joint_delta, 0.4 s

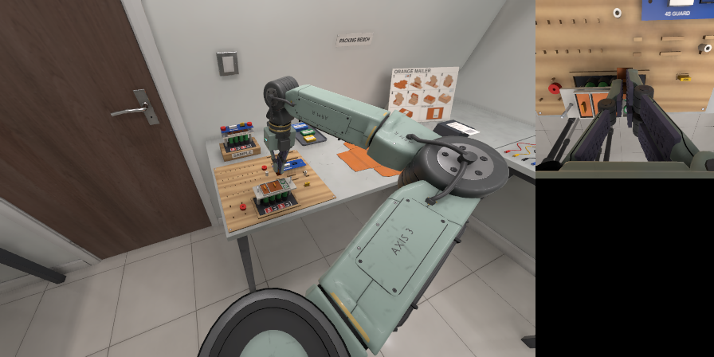R joints 53 110 -83 102 -70 92 27, 714 7 113, 1 0 -100, 40 -92 1, 3. Torso joints 591. Base. Head 4 44. Camera 238 6 518, 72 5 -70, 7 -100 0

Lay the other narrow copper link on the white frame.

R571498528573513502488497 B500500500 E499500
